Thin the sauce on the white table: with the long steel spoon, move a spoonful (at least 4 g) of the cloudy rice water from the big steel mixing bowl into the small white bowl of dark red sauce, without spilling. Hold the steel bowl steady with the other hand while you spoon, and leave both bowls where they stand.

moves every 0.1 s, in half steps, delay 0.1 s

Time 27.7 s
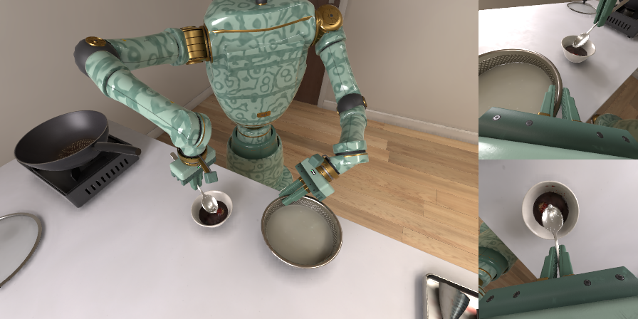C545 R463623347485599507435495425006e416544382 L524632339422557475476508597014e594610419

hold
hold
hold
hold
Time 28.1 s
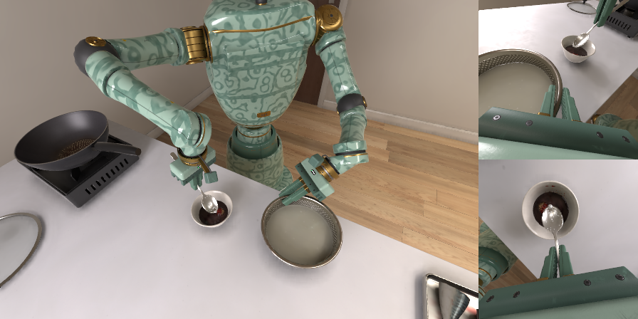C545 R463623347485599507435495425006e416544382 L524632339422557475476508597014e594610419

hold
hold
R497498505488500489500
R492498509476500477500
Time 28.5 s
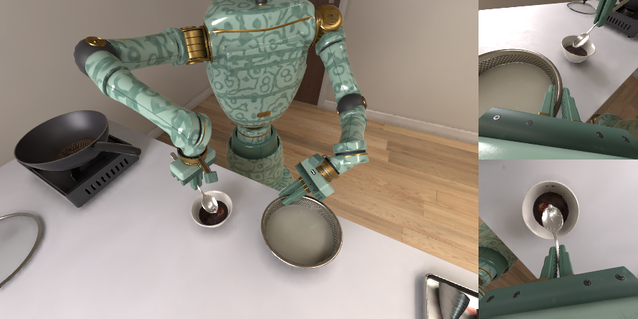C545 R463623347486599506435495424006e416544382 L524632339422557475476508597014e594610419

R486496513469500469500
R488494514466498462500
R500494509465496460500
R513494501468492463500
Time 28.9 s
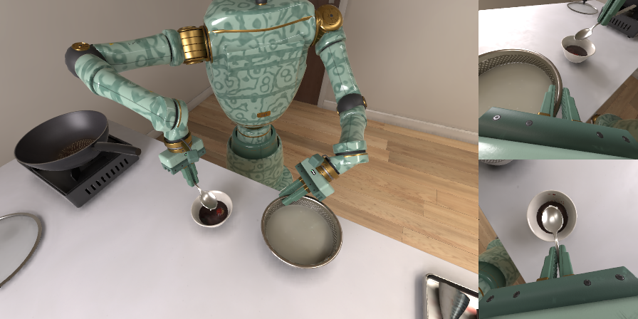C545 R460622349511598482434493425006e398550396 L524632339422557475476508597014e594610419

R542494482479482472500
R571498464487474481500
R583500455492470489500e548484440
R584500453496470491500
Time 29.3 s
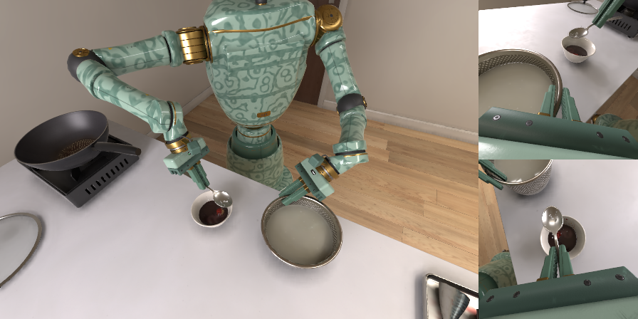C545 R471622344532590472445494417006e394555400 L524632339422557475475508597014e594610419

R583500455498470492500
R583502455497470494500
R583500455497470494500
R585498456497470494500
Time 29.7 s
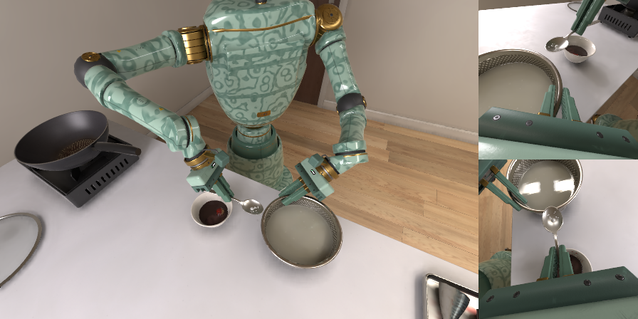C545 R490622333543588479465495407006e407553387 L524632339422557475475509597014e593610420

R585500456497470494500
R585500456497470494500
R582502457496470495500
R579504457497472498500
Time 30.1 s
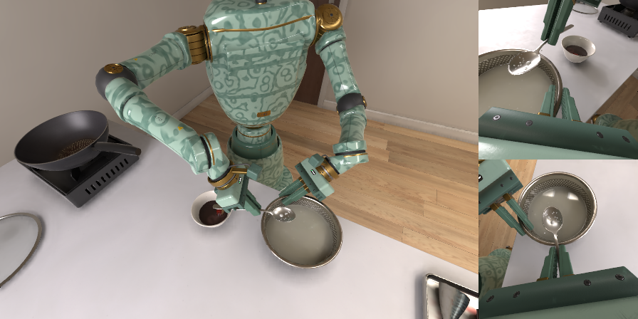C545 R508623323551585488487494401006e424557376 L524632339422557475475508597014e593610420

R569516468499478513500
R553528479499484530500
R538534489500492541500
R529538498499498547500
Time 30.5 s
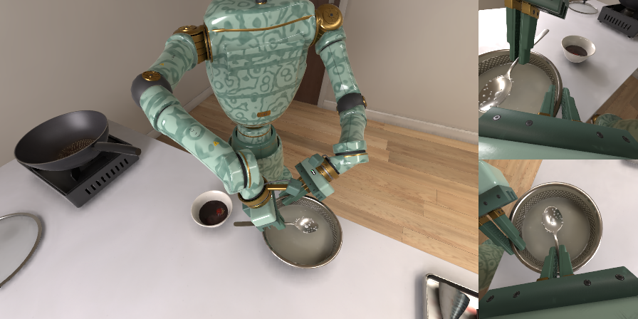C545 R520626317543590495502493400006e446560369 L524632339422557475476508597014e593610420

R527536501498498549500
R529532502499500543500
R520516502498500524500
R508504502497500510500
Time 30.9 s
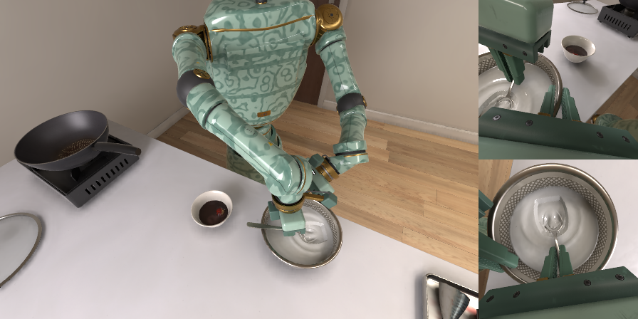C545 R527635316509599495506495400006e472561370 L524632339422557475476508597014e593610420

R501498503
hold
hold
R499494502501500494500
